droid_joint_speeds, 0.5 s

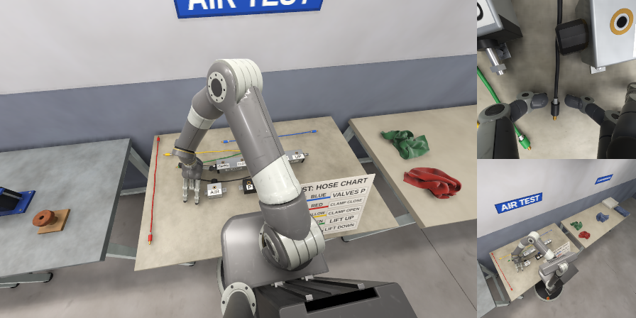R joints -15 48 26 113 -50 33 -100, 451 292 6, 0 0 -100, -95 30 0, 27, tips 0 -26 158, 30 124 157, 0 24 160, -30 122 159. Torso joints 843. Base. Camera 9 145 849, 54 -9 -84, -16 -99 0

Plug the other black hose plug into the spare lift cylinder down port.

[-0.01, 0.03, -0.01, -0.01, -0.01, -0.01, 0.01, 0.82, 0.000, 0.000, 0.000, 0.000, 0.000, 0.000, 0.000, 0.000, 0.000, 0.000, -0.012, 0.010, 0.000, 0.000, 0.000, 0.000]
